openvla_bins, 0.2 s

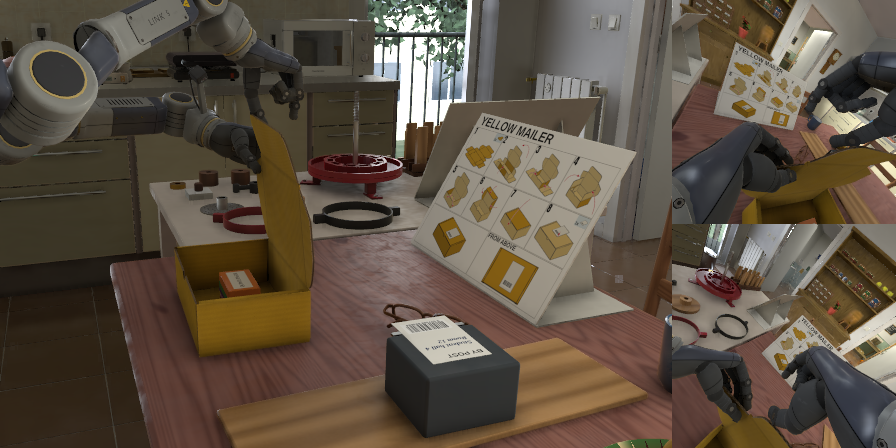R -95 -176 1160, 12 91 40, 76 -34 55, 28, tips 15 18 124, 16 78 126, 6 43 74, -10 40 66, -21 39 60. L -122 -97 1200, 30 62 -73, -94 7 -33, 3, tips 16 -35 126, 21 -55 126, 4 -52 126, -13 -56 121, -28 -55 109. Base. Camera 1219, 1 -96 -30

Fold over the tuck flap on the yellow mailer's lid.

114 139 125 128 128 128 86 128 126 129 128 128 128 128 128 128 128 128 128 128 128 128 128 128 128 128 128 128 0 129 117 123 128 131 126 128 129 126 128 130 128 128 129 128 128 128 128
